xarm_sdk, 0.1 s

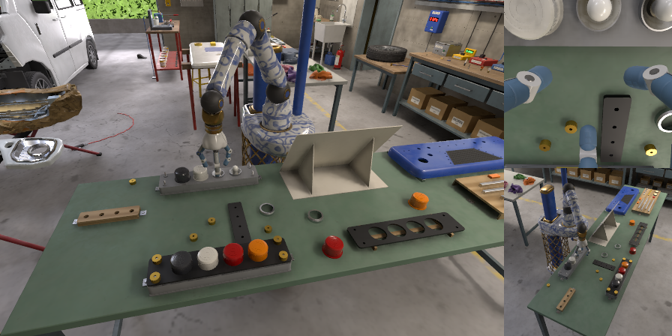R 373 -322 130, 0 -1 -100, 49 87 -1, 71, tips 0 -43 147, 37 22 146, -38 22 147. Base. Camera 1221 -364 700, -81 17 -57, 20 98 1
arm.set_servo_cartesian([372.6, -321.6, 129.7, -179.5, 0.6, 150.4])
arm.set_gripper_position(425)
arm.move_thumb(0.0, -43.4, 146.6)
arm.move_index(37.4, 21.9, 146.5)
arm.move_middle(-38.0, 22.0, 146.9)
base.move(0.0, 0.0, 0.0)

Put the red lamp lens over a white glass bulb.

arm.set_servo_cartesian([413.3, -283.3, 129.0, -180.0, 0.8, 150.4])
arm.set_gripper_position(429)
arm.move_thumb(0.0, -43.7, 146.6)
arm.move_index(37.7, 22.2, 146.5)
arm.move_middle(-37.9, 22.2, 146.9)
base.move(0.0, -0.1, 0.0)
